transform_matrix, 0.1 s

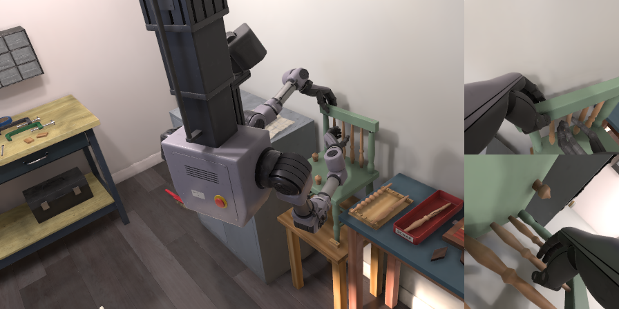R 713 -108 126, 97 -25 2, 25 96 -11, 26, tips 15 27 124, 22 69 126, 5 68 125, -12 66 122, -32 65 110. L 740 -40 240, -16 -47 -87, -94 35 -2, 19, tips 15 -31 124, 22 -65 126, 5 -65 125, -12 -65 122, -32 -66 109. Base. Camera -773 -714 1110, 64 55 -53, 56 -81 -16
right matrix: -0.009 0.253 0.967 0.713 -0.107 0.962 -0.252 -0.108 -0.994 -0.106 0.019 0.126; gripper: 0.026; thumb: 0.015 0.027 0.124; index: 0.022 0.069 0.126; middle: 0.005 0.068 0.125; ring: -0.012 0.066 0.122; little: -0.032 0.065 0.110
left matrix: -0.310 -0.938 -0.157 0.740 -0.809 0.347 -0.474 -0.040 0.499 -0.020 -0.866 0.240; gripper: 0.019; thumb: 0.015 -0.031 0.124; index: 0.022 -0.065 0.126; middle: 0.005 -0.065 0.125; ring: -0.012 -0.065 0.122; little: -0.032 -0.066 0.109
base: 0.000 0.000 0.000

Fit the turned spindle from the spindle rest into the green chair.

right matrix: -0.009 0.253 0.967 0.712 -0.107 0.962 -0.252 -0.108 -0.994 -0.106 0.018 0.126; gripper: 0.031; thumb: 0.015 0.024 0.124; index: 0.022 0.071 0.126; middle: 0.005 0.070 0.125; ring: -0.013 0.069 0.122; little: -0.033 0.070 0.110
left matrix: -0.307 -0.939 -0.158 0.740 -0.811 0.344 -0.472 -0.039 0.498 -0.017 -0.867 0.239; gripper: 0.004; thumb: 0.020 -0.066 0.108; index: 0.021 -0.044 0.118; middle: 0.005 -0.054 0.121; ring: -0.012 -0.059 0.120; little: -0.033 -0.065 0.109
